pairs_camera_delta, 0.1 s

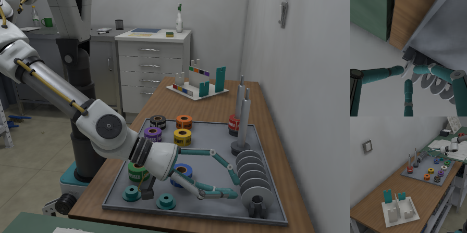R 127 162 597, 92 39 7, 11 -42 90, 21, tips 0 -17 199, 15 8 200, -14 8 199. Base. Camera 466, 1 -91 -42

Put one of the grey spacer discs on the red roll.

position x=+26 y=+10 z=+3 rotation rx=+0.0 ry=+0.1 rz=+0.1 grip=-9 thumb thumb_x=+0 thumb_y=+5 thumb_z=+0 index index_x=-5 index_y=-3 index_z=+0 middle middle_x=+4 middle_y=-2 middle_z=+0 | base forward=+0 left=+0 turn_left=+0.0
